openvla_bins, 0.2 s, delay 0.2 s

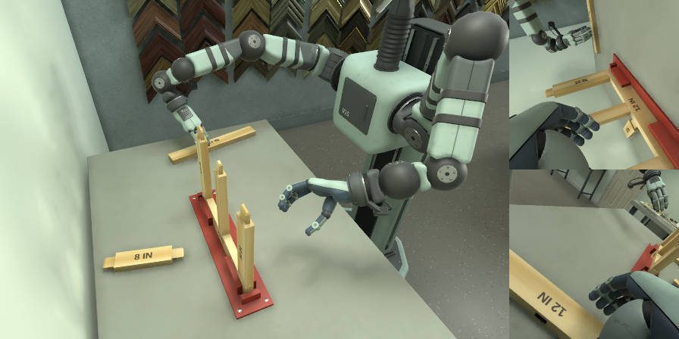R -170 -98 1061, 21 66 72, 55 53 -64, 56, tips 13 5 104, 18 74 105, 3 74 105, -10 74 102. L 86 96 665, -68 74 2, 63 59 -51, 57, tips 12 -4 104, 18 -74 106, 3 -74 105, -11 -75 102. Base. Camera 637, 1 -78 -63

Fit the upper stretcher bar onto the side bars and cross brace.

130 130 127 126 127 127 177 128 128 128 128 128 128 128 128 128 128 128 128 128 128 128 128 128 128 183 128 128 128 128 128 128 128 128 128 128 128 128 128 128 128
